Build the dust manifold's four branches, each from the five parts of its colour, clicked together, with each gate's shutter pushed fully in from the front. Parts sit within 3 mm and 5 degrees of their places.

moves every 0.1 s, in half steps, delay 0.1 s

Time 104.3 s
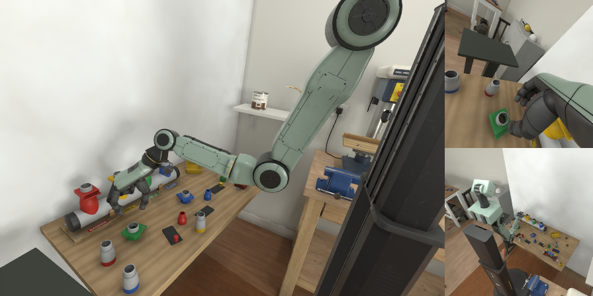C523 R440626397500600500409500459047t520523648i531589650m508590650r486548579e547574391

R502518499500486500500
R500508500500494500500
R500502500500498500500
hold
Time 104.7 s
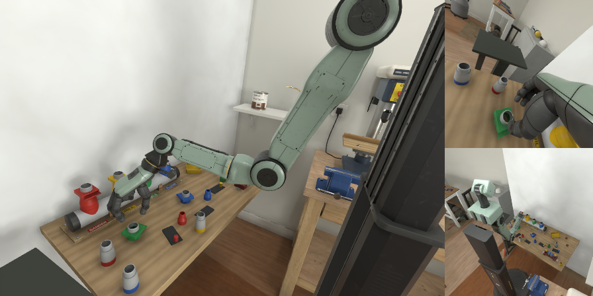C523 R440629396500600500413500450047t520523648i530589650m508590650r486548579e546574391

hold
R500526500
R498552501
R499552498
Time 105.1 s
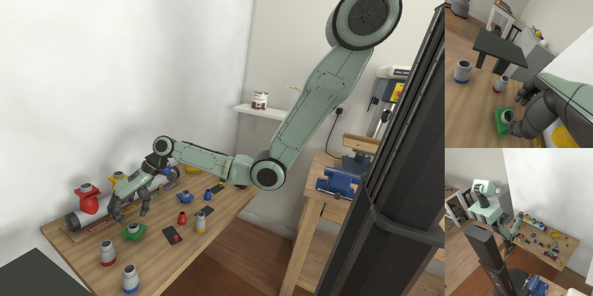C523 R440635396500600500413500450047t520523648i530589650m508589650r486548579e546574392

R500540500
R500530500
R500520500
hold
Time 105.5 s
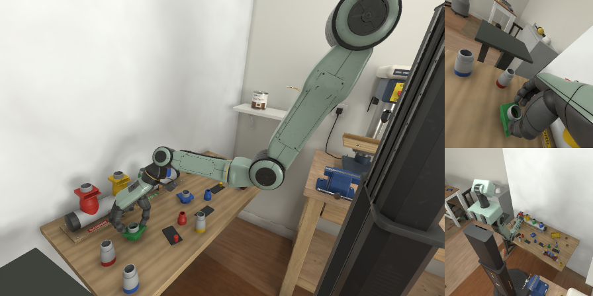C523 R440642396500600500413500450047t520523648i530589650m508589650r486548579e545574392

hold
hold
R500504500t500503500i500496500m500496500
R500506500t500505500i500495500m500495500
R502506499i500495500m500495500
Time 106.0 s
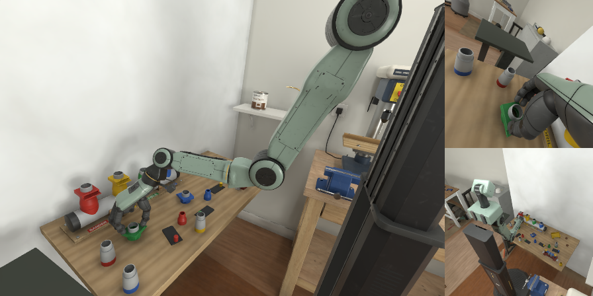C523 R440643396500600500413500450045t520523649i531587650m508588650r486548579e545574392

Rt500505500i500501500m500495500
Rt500505500m500495500
R500506500t500505500m500495500
Rt500505500m500495500
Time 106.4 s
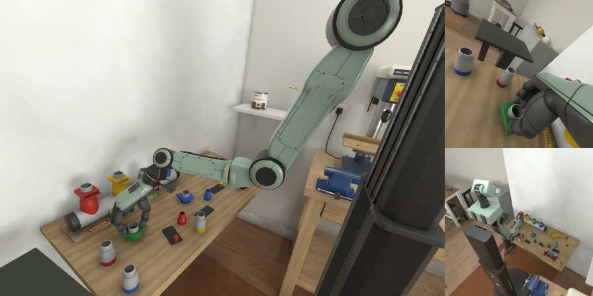C523 R440643396500600500413500450038t520527649i530586650m508581650r486548579e545574392

Rt500505500m500495500
Rt500505500m500495500
Rt500505500m500499500
Rt500510498i500495499m500495498r500500499
R502502499t501520494i499490498m500490495r500500497
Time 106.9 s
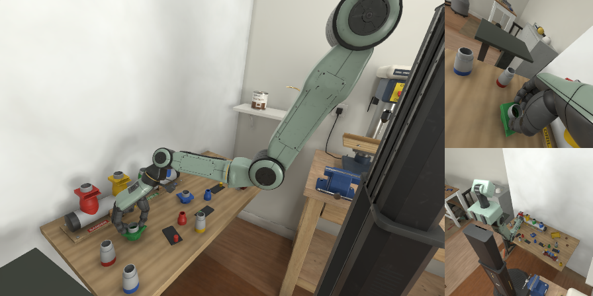C523 R440643397500600500413500450033t520530649i531587650m508578651r486548579e545574392

R502486499498504501500t502528491i499486497m499486494r500500496
R501464502498510501500m499485494
R497446513500522500500t501525492i499490498m499483493r500500497
R496440524500532500500r500500497
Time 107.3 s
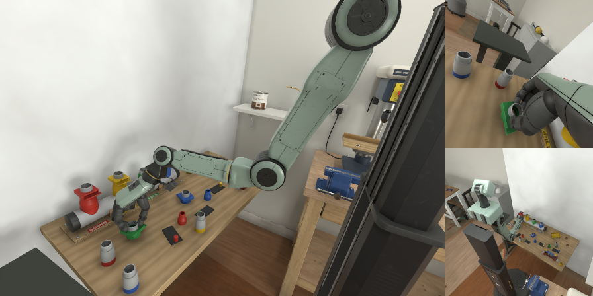C523 R440638397500600500411500455026t521534648i531581649m507578650r486548575e547574391

R496446530500536500500r500501497
R495454535500536500500t501526492r500501497
R493458535502536499500
R493460537502536499500r500501497
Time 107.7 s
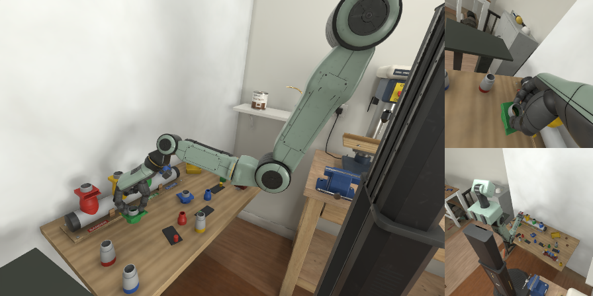C523 R439626404500600499402500481026t520534648i530580649m507577650r486549571e550575390

R493462537500536500500
R493466537500536500500
R494468539502536499500r500501498
R494468539502536499500
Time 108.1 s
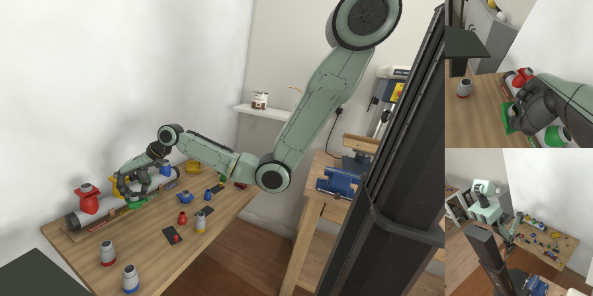C523 R437618412500600499400500510026t520534648i530580649m507577650r486550569e549575391

R493470537500536500500
R491470537500536500500
R492472539501536498500
R492474541502536499500
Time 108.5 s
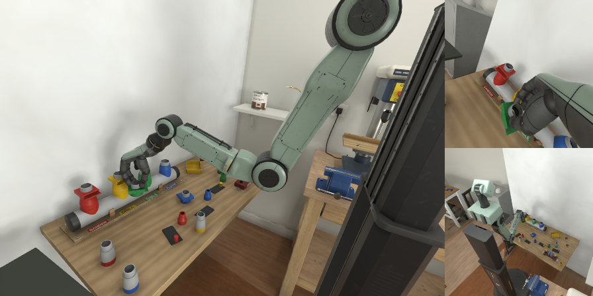C523 R436611421500600499407500537026t520534648i530580649m507577650r486551567e545574392

R492476541502536499500
R494476541502536499500
R492476541500536500500
R493478543500536500500
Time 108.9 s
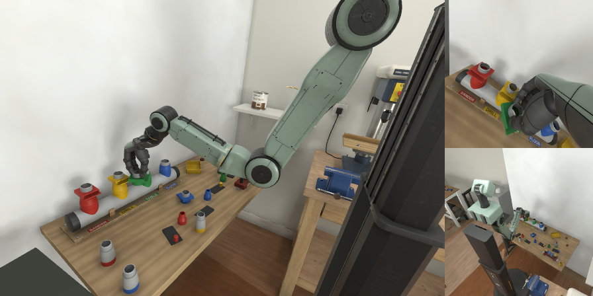C523 R434606430500600500421500561026t520534648i530580649m507577650r486551567e540572393

R491480546502536499500
R492482548501536498500t500525492r500501500
R492482550501536498500
R491486552500536500500
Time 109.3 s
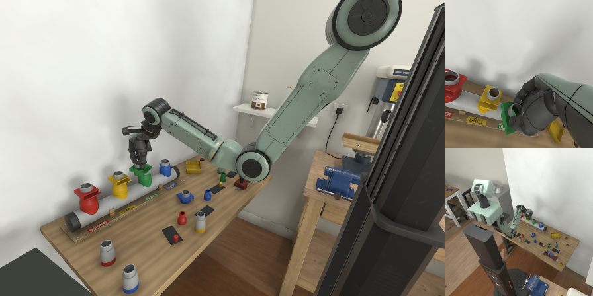C523 R433602441500600499441501581026t520534648i530580649m507577650r486551567e532568396

R490494554500536500500
R492500554502536499500
R492512548502532499500
R494522539502526499500
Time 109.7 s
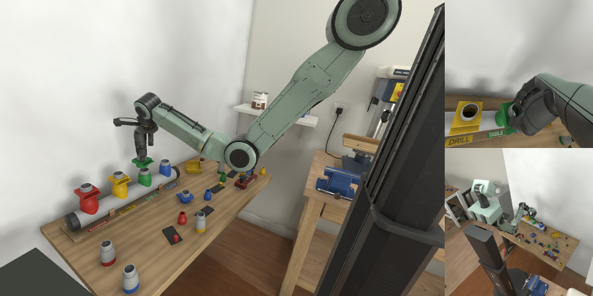C523 R431601453500600500466500594026t520534648i530580649m507577650r486552567e524563400

R496526524502520499500
R498522509500514500500
R500512500501508502500
hold
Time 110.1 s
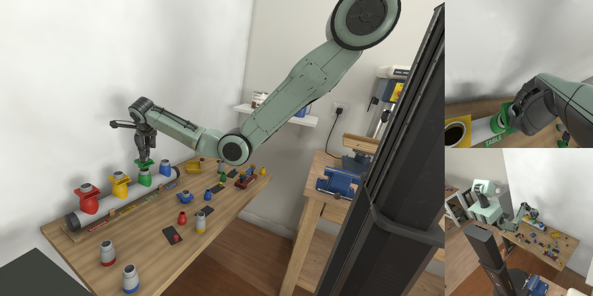C523 R430606457500600500479501598026t520534648i530580649m507577650r486552567e521561401

hold
hold
R501502498502496499500
R504504493502492501500
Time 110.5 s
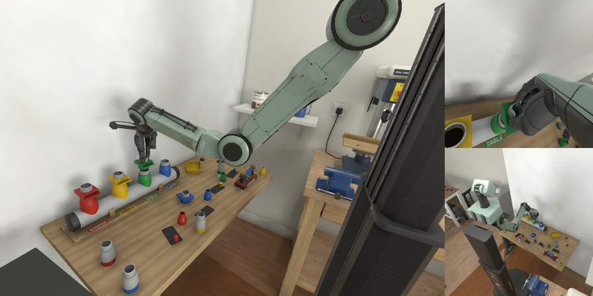C523 R430606457500600500479500598026t520534648i530580649m507577650r486552567e522562401

R504508493
R503510497
R500514500
R499516502
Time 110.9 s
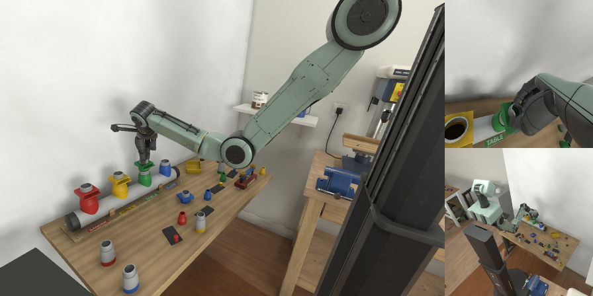C523 R431608456499600501476499597026t520534648i530580649m507577650r486552567e523563400

R501518502
R502522499t499525492m500484494
R501524498
R501524498
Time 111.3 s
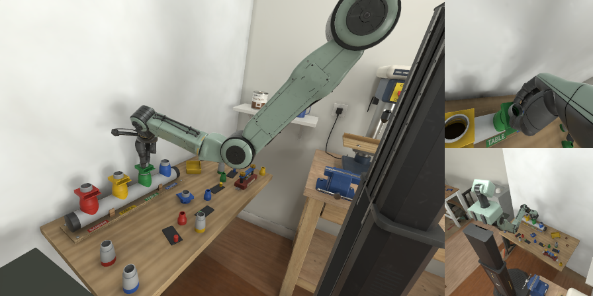C523 R431613456499600501476499597026t519534648i530580649m508577650r486552567e524563400

R504532499498500499500
R506542498497500497500
R505544497t503527491m500485494
R505540497
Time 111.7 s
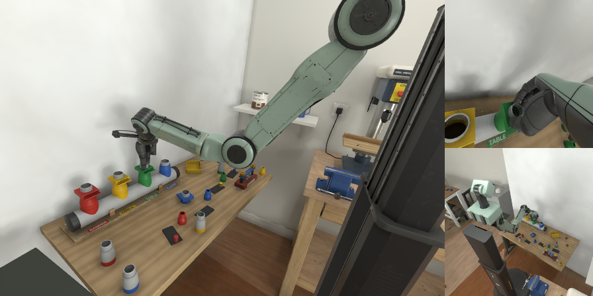C523 R431613456498600501476499597026t519534648i530580649m508577650r486552567e523563400

R503528497
R501516498501500498500
R499506498
R499500498
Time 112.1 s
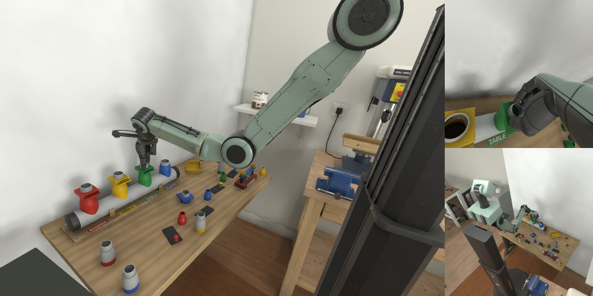C523 R431613456499600501476499597026t520534648i531580649m508578650r486552567e524563400

R499496498
R499494498
R499494498501500502500
hold
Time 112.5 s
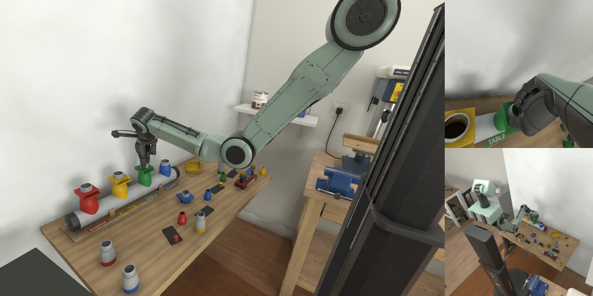C523 R431613456500600501476499597026t520534648i531580649m508578650r486552567e524563400

hold
R500496500t501513497i499495499m500491497
R500500500t500499500i500499500m500499500
Ri500501500m500501500
hold
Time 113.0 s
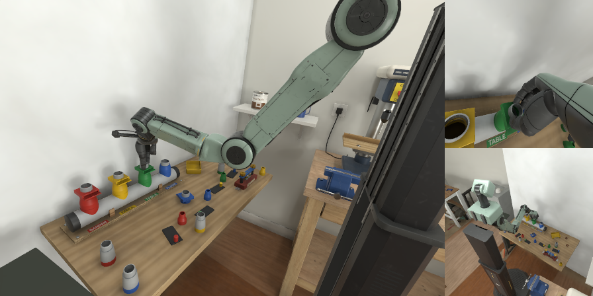C523 R431613456499600501476499597029t520532648i531581650m508579651r486552567e524563400

Rt500500499i500501500m500501500
R499500498t500499500i500501500
R499496498t500495500i500505500m500505500r500500501
R500488500t500492500i500510500m500511499r500498505
R500470500500498500500t500493500i500508500m500511498r500497508
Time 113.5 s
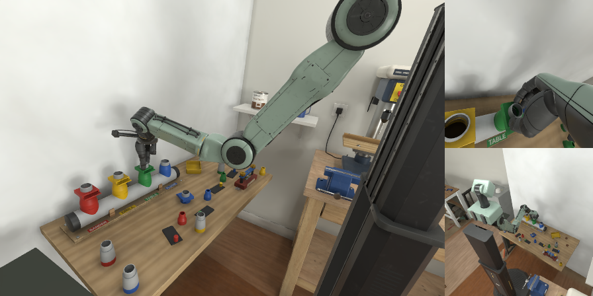C523 R431612456499600501476499597040t520527648i531588650m508585650r486551569e524563400

R502458501500494500500i500503500m500505499r500497508
R514468507499480498500i500499500r500499506
R526484512499468498500i500498500m500498500r500500504
R532496512500464500500i500498500
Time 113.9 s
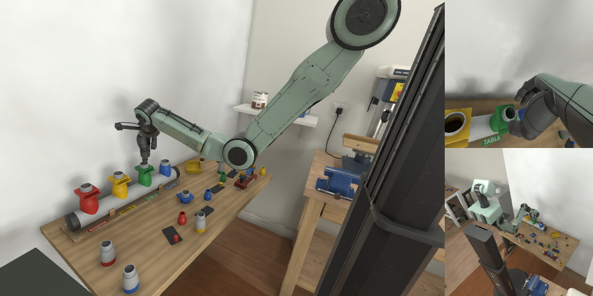C523 R433605457500600501463499593048t520523648i531590650m508590649r486548578e528565401

R536502509500462500500
R534506503498462501500r500500501
R532508502498462501500
R531510500500462500500
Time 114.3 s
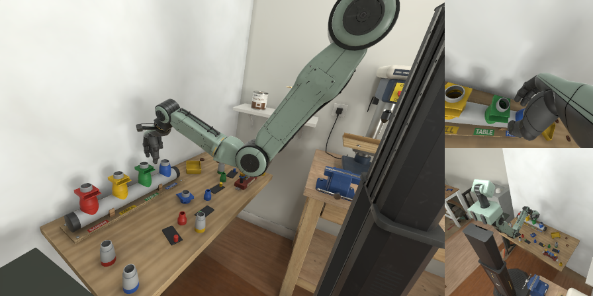C523 R441606458499600500437499578047t520523648i531589650m508590649r486549580e538570401

R531510500500462500500
R529508501500462500500
R529510499500464500500
R526510497500464500500
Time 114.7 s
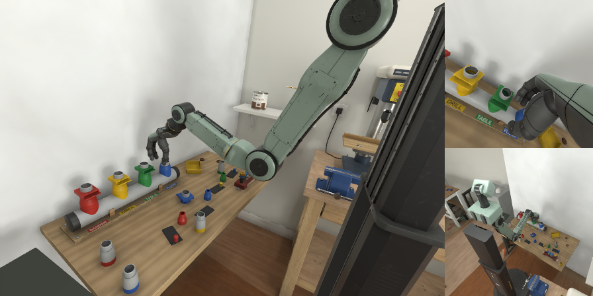C523 R447608458499600500418499557047t520523648i531589650m508590649r486549580e546573401

R526510497500462500500
R527510499500462500500
R526512497498462499500
R526512497498462499500
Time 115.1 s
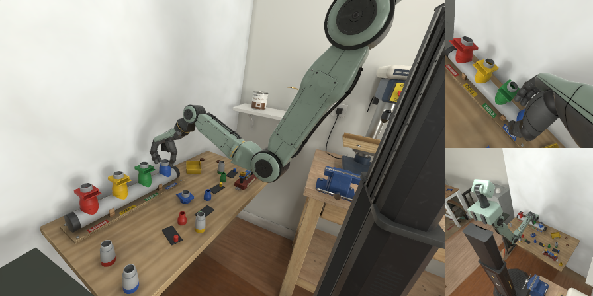C523 R453610457499600500405499530047t520523648i531589650m508590649r486549580e550574402

R526512497500462500500
R526512497500464500500
R526512495499464498500
R524512496499462498500
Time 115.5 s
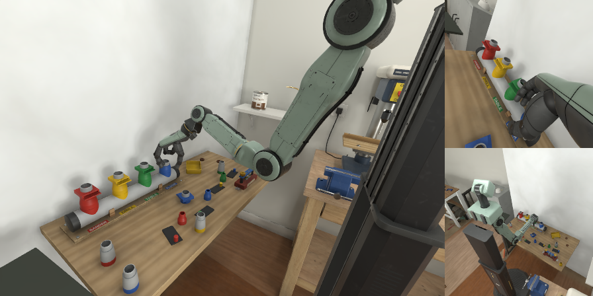C523 R459613457500600500400500502047t520523648i531589650m508590649r486549580e552573404

R524512496500462500500
R524512496500462500500
R524514496499462498500
R524514496499464498500
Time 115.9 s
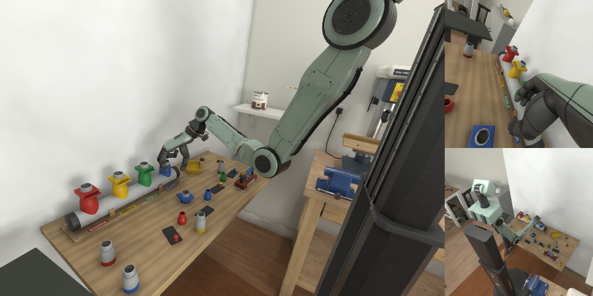C523 R464616456500600500404500472047t520523648i531589650m508590649r486549580e551572408

R524516496498464501500
R526518495500462500500
R524518496499462498500
R523518494499462498500
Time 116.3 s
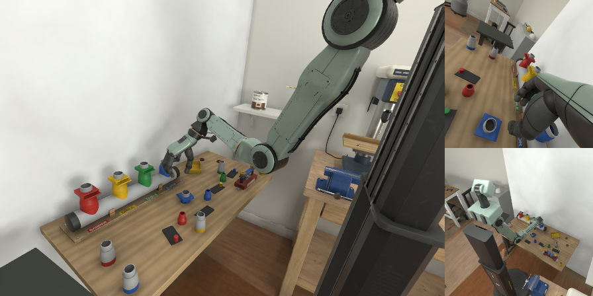C523 R470620454500600500416500446047t520523648i531589650m508590649r486549580e549571412

R523520494500464500500
R521522494500464500500
R521524494499464498500
R517526495499466498500
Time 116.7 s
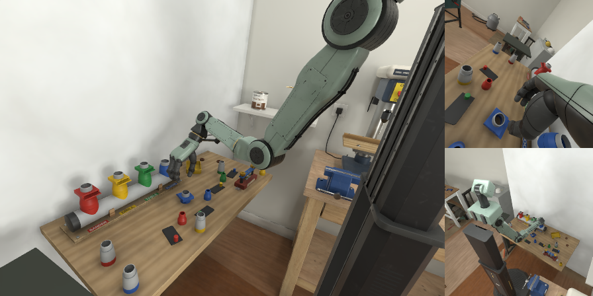C523 R475625453500600500435500424047t520523648i531589650m508590649r486549580e547569415

R512524497500470500500
R508520498500478500500
R504516499500486500500
hold
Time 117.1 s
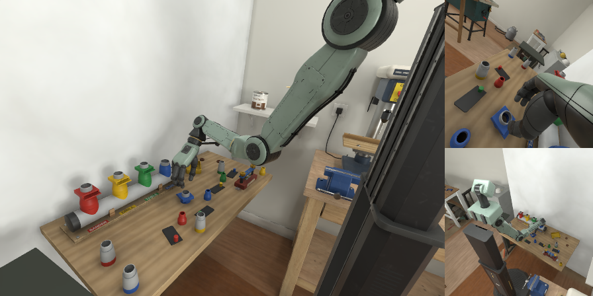C523 R477629453499600500449499414047t520523648i531589650m508590649r486549580e545568417

R500502500499498498500
hold
hold
R502526499
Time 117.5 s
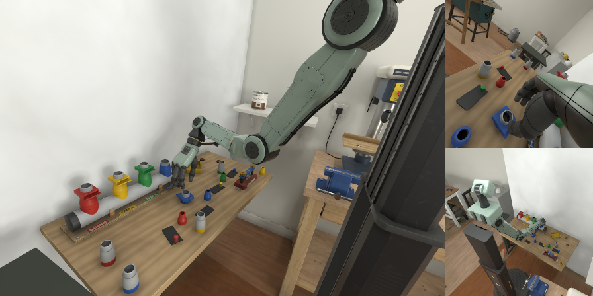C523 R477630453500600499450500413047t520523648i531589650m508590649r486549580e544567418

R501550498
R499550498
R500538500502500501500
R501528502
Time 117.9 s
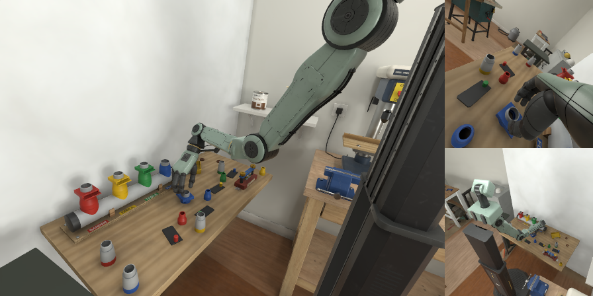C523 R477640452500600500450500413047t520523648i531589650m508590649r486549580e543567419

R500520500
R500510500
hold
hold
